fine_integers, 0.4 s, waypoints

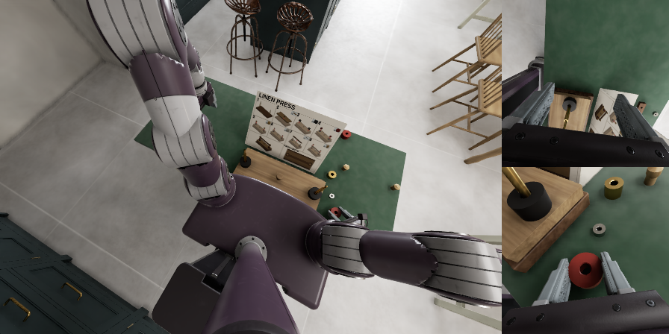R 251 -296 33, 52 53 -67, 71 -70 0, 47. L 306 382 310, 0 0 -100, 100 1 0, 92. Base. Camera -9 24 856, 32 16 -93, 45 -89 0
25147,-29629,3326,-24120,-10138,-10672,4716,30565,38238,30966,22060,22367,84,9193,0,0,0

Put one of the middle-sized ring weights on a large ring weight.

25730,-27075,18279,-23028,-11468,-10230,3704,30527,38302,30968,22060,22365,63,9193,-12,2,1
